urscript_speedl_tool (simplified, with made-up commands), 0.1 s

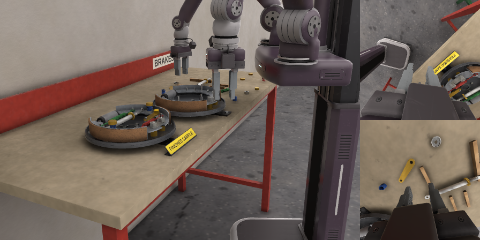R -1 340 1686, -1 100 -2, 69 2 73, 40. L 113 255 954, -1 100 0, -100 -1 -6, 32. Base. Camera 1269, -1 32 95, 100 2 0

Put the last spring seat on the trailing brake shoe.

right: speedl(in_tool([0.199, 0.154, 0.017, 0.01, 0.00, -0.58]), a=5)
right: rq_move(147)
left: speedl(in_tool([0.000, 0.000, 0.000, 0.00, 0.00, 0.00]), a=5)
left: rq_move(168)
set_base([0.000, 0.000, 0.00])
